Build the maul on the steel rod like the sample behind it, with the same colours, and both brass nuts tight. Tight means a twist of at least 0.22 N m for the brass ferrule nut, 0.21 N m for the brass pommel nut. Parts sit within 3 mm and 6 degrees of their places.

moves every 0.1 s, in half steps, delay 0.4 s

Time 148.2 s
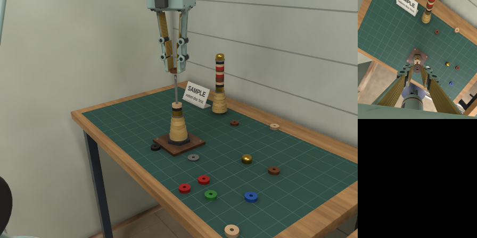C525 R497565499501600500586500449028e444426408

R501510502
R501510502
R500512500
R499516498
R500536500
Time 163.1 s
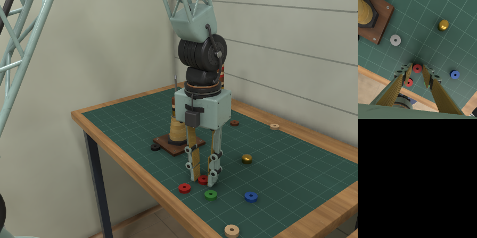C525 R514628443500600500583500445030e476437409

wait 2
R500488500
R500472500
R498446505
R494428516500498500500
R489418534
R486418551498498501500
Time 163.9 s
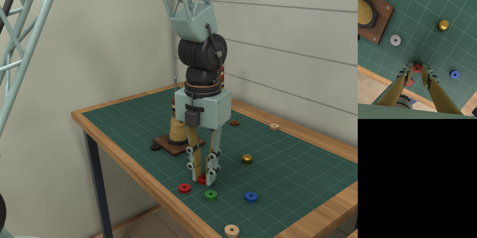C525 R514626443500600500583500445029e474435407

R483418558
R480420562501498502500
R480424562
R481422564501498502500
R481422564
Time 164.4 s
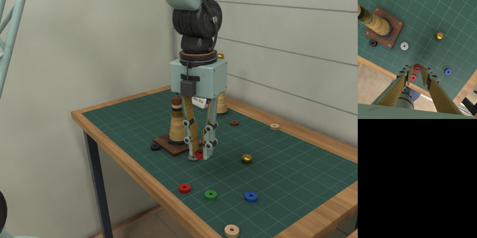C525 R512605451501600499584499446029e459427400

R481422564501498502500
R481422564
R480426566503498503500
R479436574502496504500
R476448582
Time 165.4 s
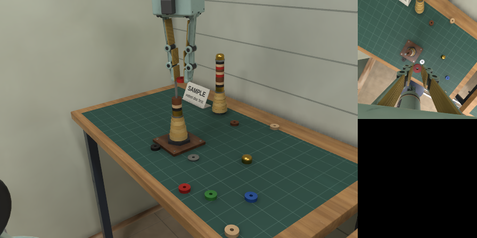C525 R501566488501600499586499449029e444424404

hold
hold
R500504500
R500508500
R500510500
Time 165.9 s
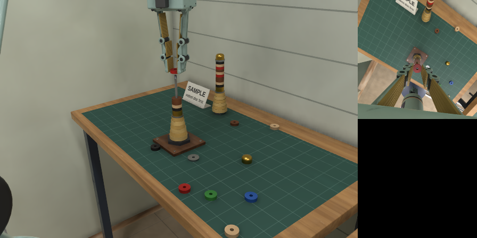C525 R497566499500600500586500449029e445426409

R500512500
R500516500
R500526500
R500548500
R500568500
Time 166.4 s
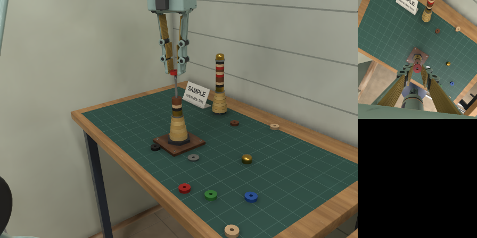C525 R497567499500600500586500449029e445426410

R500568500
R499552498
R500534500
R500518500
R500506500
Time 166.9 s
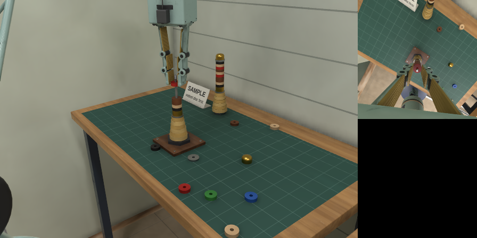C525 R497580499500600499586500449029e449430416

R500502500500500500525
hold
hold
hold
hold
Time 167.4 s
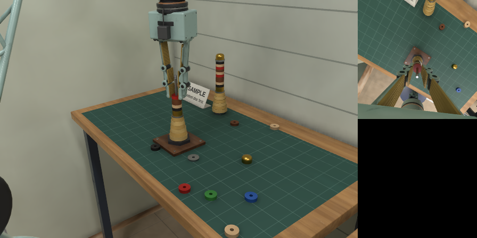C525 R497586499500600500586500449029e450431418

hold
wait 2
R492496488
R483492473
R470484450
R465482428
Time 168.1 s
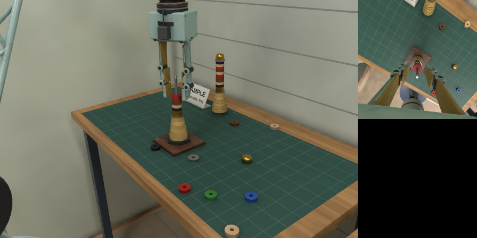C525 R497587499500600500586500449055e450431418

R476490410
R495504403
R519520403
R535528405
R543534406
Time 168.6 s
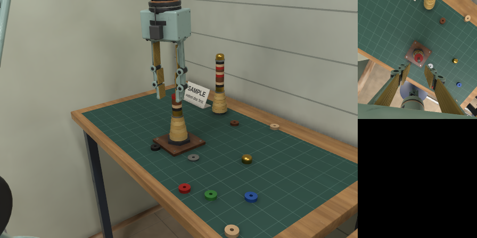C525 R490584483501600501586500449055e443424404

R542534404
R544534403
R544534403
R542534404
R543534406
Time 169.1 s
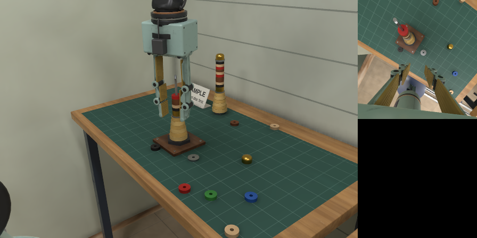C525 R498590460499600502586502449055e447422393

R544534403
R544534403
R544534403496502495500
R544534403
R544534405
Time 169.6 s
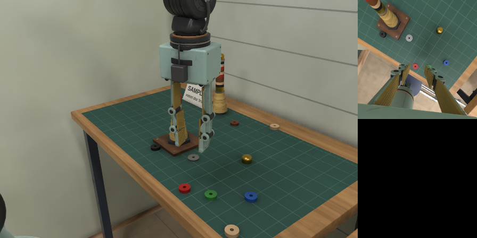C525 R509599434499600502586502449054e455422386

R543538406
R538544414
R533548428
R521544455
R510534478
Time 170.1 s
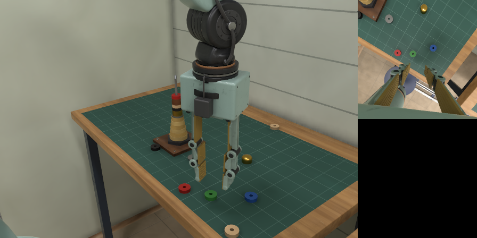C525 R521609407499600503586502449055e467424377

R504518494495500498500
hold
hold
hold
R499512498
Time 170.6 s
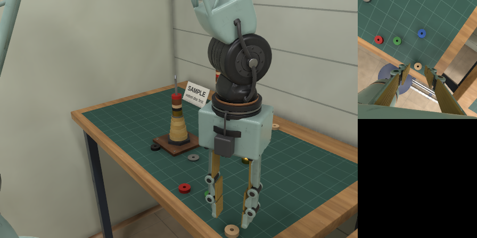C525 R526619394500600501586501449055e478429376

R499522498
R500532500
R500532500
R500526500
R499514498
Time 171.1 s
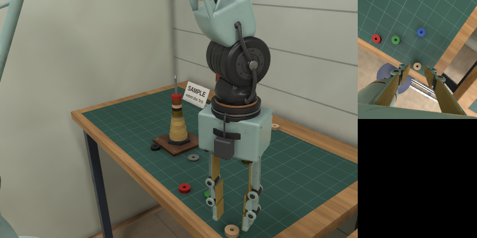C525 R526621394500600500586500449055e481430377

hold
hold
R500500500500500500465
hold
hold
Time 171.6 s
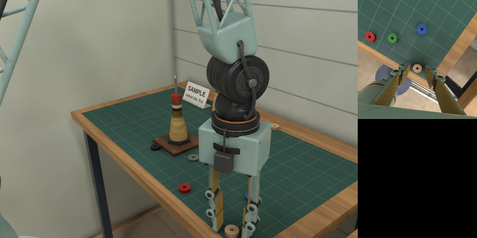C525 R527628394500600500586500449055e486433379

hold
hold
hold
hold
hold
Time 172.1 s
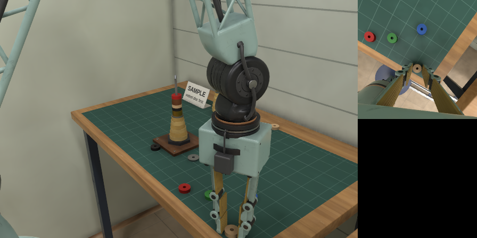C525 R527628394500600500586500449030e486433379

R500486500
R499470503
R495446513
R491432528
R485430553
R481440575
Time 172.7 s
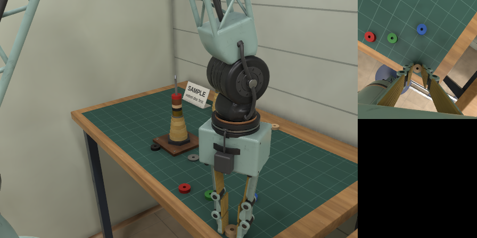C525 R526625394500600500586500449030e483431378

R476446588
R475448590
R474448591
R474448591
R475448590
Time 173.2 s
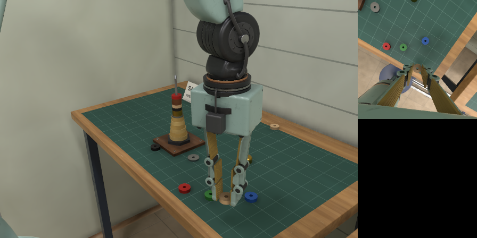C525 R522607409501600498586498448030e464424380

R475450590
R474450593
R474450593
R475448590
R475448590
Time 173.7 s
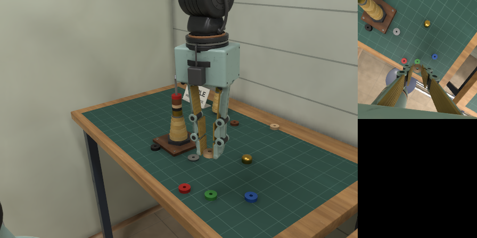C525 R516593431501600498586498449030e452421385

R475450590503498503500
R476450592
R476450592
R474452593
R473460596
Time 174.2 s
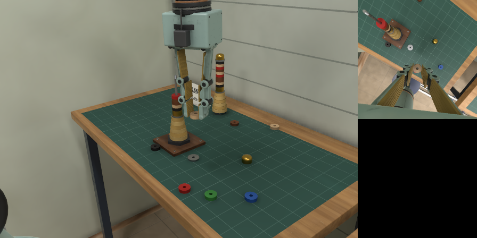C525 R509579456501600499586498449030e445420390

R472472598
R473488596
R476498588
R483504565
R491506542
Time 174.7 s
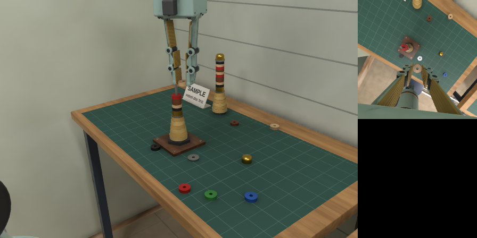C525 R502566481501600498586498449030e443423400

R496506520
hold
hold
hold
R501504502
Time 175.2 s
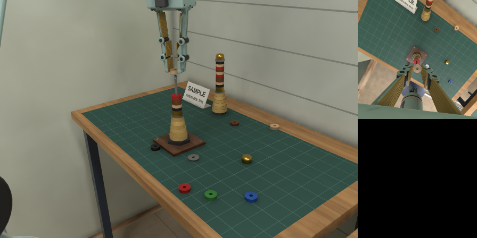C525 R497566499500600499586499449030e444426409

R501506502
R500510500
R500510500
R500514500
R500520500
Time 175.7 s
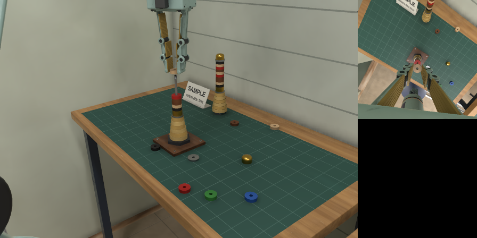C525 R497566499500600500586500449030e445426409

R500540500
R500558500
R500560500
R500548500
R500532500
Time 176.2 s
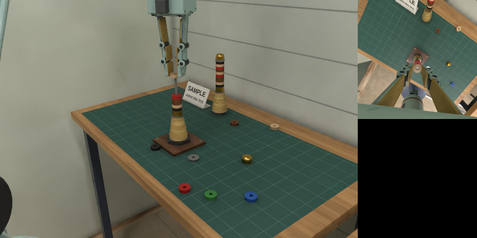C525 R497570499500600500586500449030e446427411

R500518500
hold
R500502500500500500524
hold
hold
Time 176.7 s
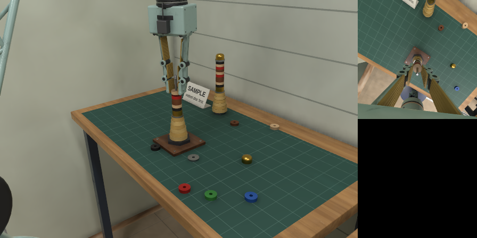C525 R497584499500600499586500449030e449430416

hold
hold
hold
hold
hold
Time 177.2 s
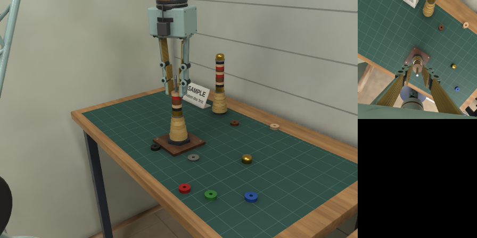C525 R497584499500600500586500449050e449430417

R507496510
R513492523
R524488544
R536486560
R551496569
R562512564502504499503
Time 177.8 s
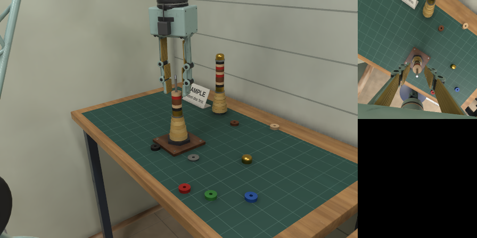C525 R499583501500600500586500449054e450431418

R571534549502506499500
R574552537502508499500
R577562529504508498500
R576564527504508498500
R578562526503508497500
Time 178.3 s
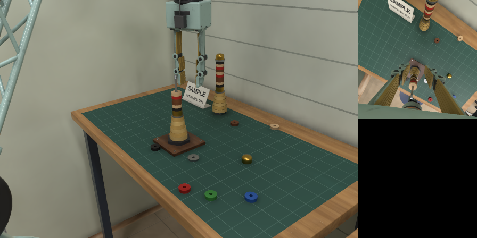C525 R513584517499600498585500448057e460441431

R579564528503508497500
R576564527503510497500
R573566526503510497500
R563566522503508497500
R550564517503506497500
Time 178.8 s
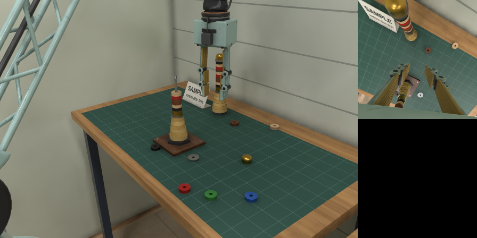C525 R533601525498600499581500441057e476456443

R529550511503506497500
R512534503
R504514500
R502504499503500497500
hold
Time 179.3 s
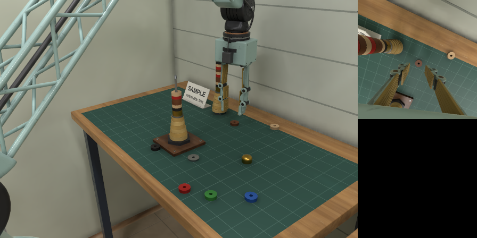C525 R548618531498600499576501435057e488471452

hold
R500512500
R500522500
R500532500
R500532500
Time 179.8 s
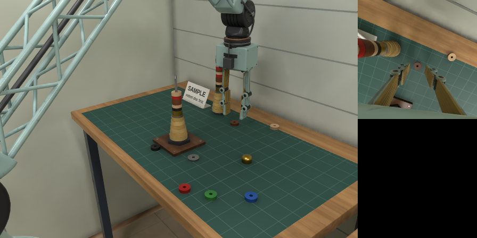C525 R549619530500600500576500435057e488471452

R500526500
R500516500
R500506500
hold
R500500500500500500462
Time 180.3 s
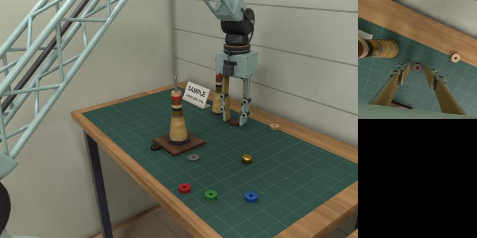C525 R549627530500600500576500435057e490475454

hold
hold
hold
hold
hold
